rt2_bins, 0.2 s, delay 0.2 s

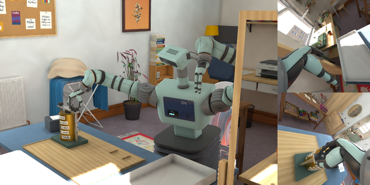R 489 -450 1041, 0 0 -100, 42 -91 0, 24, tips 14 20 104, 21 58 106, 3 57 106. L 449 236 1234, 0 0 -100, -96 -27 0, 81, tips 13 10 103, 18 -89 104, 3 -90 105. Base. Camera 1779 762 1557, -82 -52 -24, -53 85 1

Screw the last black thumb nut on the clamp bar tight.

0 128 128 128 127 127 196 142 128 126 128 127 130 128 128 130 128 128 128 128 128 128 128 0 128 128 128 128 128 128 128 128 128 128 128 128
